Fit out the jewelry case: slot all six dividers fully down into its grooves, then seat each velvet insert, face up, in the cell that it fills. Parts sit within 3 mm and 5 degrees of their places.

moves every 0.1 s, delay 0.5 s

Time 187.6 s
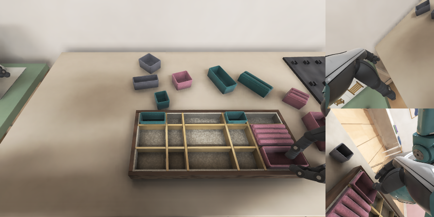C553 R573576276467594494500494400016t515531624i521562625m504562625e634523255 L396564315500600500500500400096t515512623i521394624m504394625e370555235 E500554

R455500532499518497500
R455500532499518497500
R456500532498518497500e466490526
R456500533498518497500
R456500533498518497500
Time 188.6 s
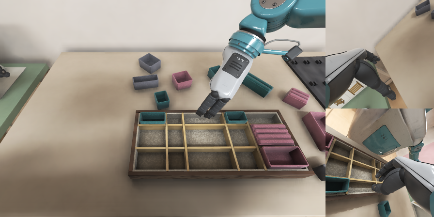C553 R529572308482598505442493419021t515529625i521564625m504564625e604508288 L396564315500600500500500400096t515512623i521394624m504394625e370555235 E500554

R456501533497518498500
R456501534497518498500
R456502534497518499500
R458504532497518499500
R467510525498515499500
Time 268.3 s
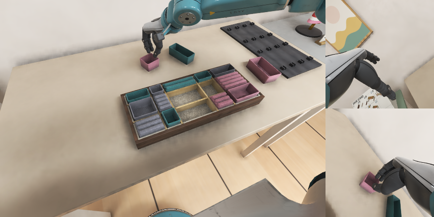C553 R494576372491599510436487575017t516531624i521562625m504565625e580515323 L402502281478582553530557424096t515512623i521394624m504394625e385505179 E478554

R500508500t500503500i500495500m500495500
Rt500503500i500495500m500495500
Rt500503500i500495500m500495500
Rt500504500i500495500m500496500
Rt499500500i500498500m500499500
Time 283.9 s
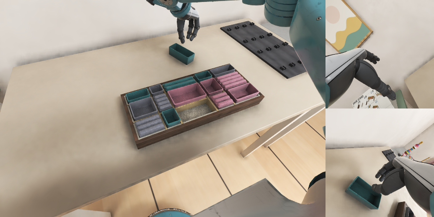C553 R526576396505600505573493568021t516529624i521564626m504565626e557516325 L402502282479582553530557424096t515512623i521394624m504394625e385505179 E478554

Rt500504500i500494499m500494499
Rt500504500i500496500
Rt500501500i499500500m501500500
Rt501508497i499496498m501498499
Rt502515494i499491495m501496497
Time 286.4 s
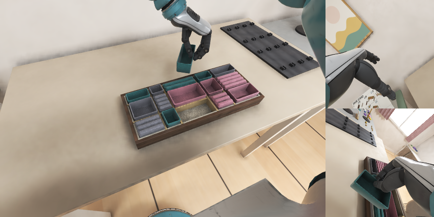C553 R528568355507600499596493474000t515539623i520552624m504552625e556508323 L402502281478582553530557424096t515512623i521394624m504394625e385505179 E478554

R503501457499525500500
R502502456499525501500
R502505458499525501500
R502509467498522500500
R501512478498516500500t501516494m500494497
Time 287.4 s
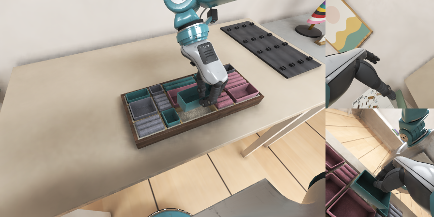C553 R530571312503600494542493410000t515539623i520552624m504552625e577503319 L402502282479582553530557424096t515512623i521394624m504394625e385505179 E478554

R501517499501497501500
R501520500
R500518500
R500516500
R500513499e501511504
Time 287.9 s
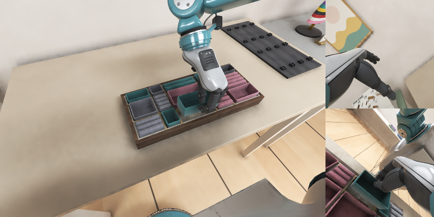C553 R530573310502600494538493408000t515539624i520552624m503552625e579504319 L402502282479582553530557424096t515512623i521394624m504394625e385505179 E478554

R500508500
hold
hold
hold
R500503501t500509497i500495498m501497499
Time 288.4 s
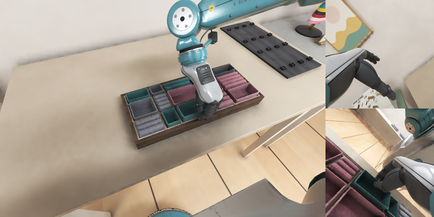C553 R530582310502600494540494409000t515539624i520552624m503552625e578508321 L402502282478582553530557424096t515512623i521394624m504394625e385505179 E478554

Rt500499500i500499500m500499500
Ri500501500m500501500
R500502502t500499500i500502500m500502500
R500497502t500499500i500503500m500503500
R500490502t500498500i500503500m500503500
R500481501t500492500i500510501m500511500
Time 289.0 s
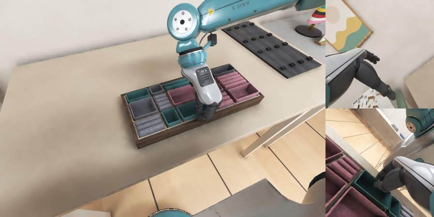C553 R530583310502600494540494409000t514538624i520552624m504552625e579510322 L402502282478582553530557424096t515512623i521394624m504394625e385505179 E478554

R502475500t501487500i501515501m500516500
R511470504502500501500t501485500i501517500m500517500
R520468507t500490500i501512500
R523469508502500500500t500495500
R522473507503500500500
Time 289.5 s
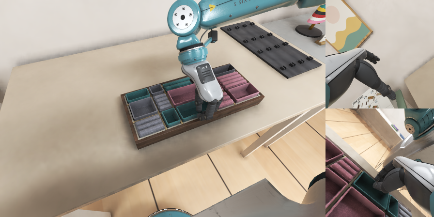C553 R530581311502600494540494409004t514535624i520554624m504554625e579510321 L402502281479582553530557424096t515512623i521394624m504394625e385505179 E478554

R522483507e520495488
R522494508501500500500
R514500506
R505501502
hold
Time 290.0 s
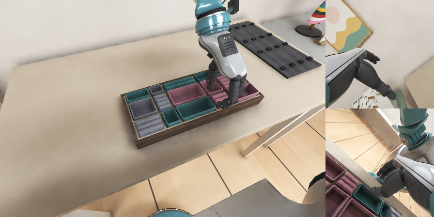C553 R538565314500600498540498408039t515519624i521574625m504574625e588505316 L402502281478582553530557424096t515512623i521394624m504394625e385505179 E478554

hold
R500500500
hold
hold
hold
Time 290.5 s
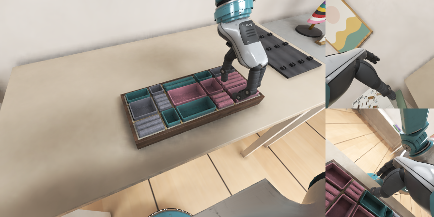C553 R545562316500600499540499408040t515519624i521574625m504574625e595504312 L402502281479582553530557424096t515512623i521394624m504394625e385505179 E478554

hold
hold
hold
hold
hold
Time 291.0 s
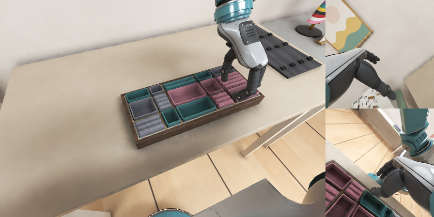C553 R545562316500600499540499408040t515519624i521574625m504574625e595504312 L402502281478582553530557424096t515512623i521394624m504394625e385505179 E478554

hold
hold
hold
hold
hold
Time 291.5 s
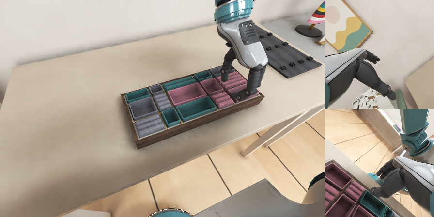C553 R545562316500600499540499408040t515519624i521574625m504574625e595504312 L402502281478582553530557424096t515512623i521394624m504394625e385505179 E478554

done
